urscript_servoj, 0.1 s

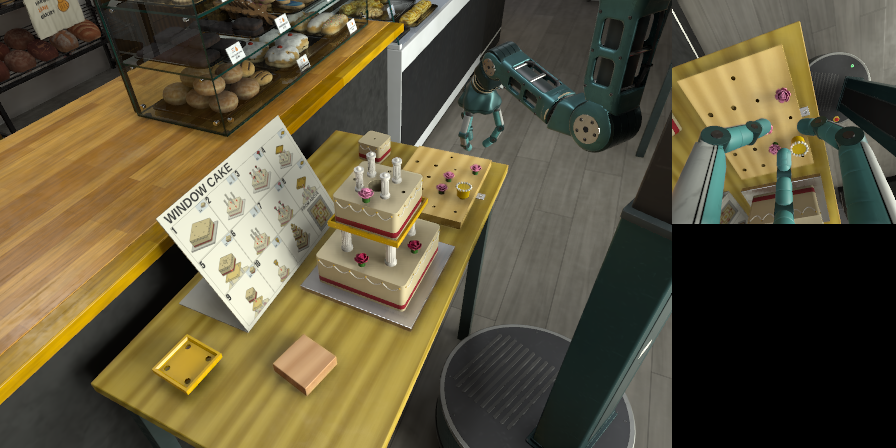R joints 13 -12 115 -9 -64 -167, 360 -80 118, -1 0 -100, -91 42 1, 37, tips 0 -27 152, 23 13 152, -24 14 152. Torso joints 835. Base. Camera -256 841 782, 61 -46 -65, -65 -76 -7
servoj([0.2270, -0.2162, 2.0096, -0.1505, -1.1216, -2.9135])
rq_move(191)
set_thumb([0.000, -0.027, 0.152])
set_index([0.023, 0.013, 0.152])
set_middle([-0.024, 0.014, 0.152])
set_torso([0.835])
set_base([0.000, 0.000, 0.0000])

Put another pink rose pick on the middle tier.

servoj([0.2803, -0.1871, 1.8136, -0.2157, -0.9607, -2.8037])
set_index([0.023, 0.014, 0.152])
set_middle([-0.023, 0.013, 0.152])
set_base([0.000, 0.000, -0.0004])
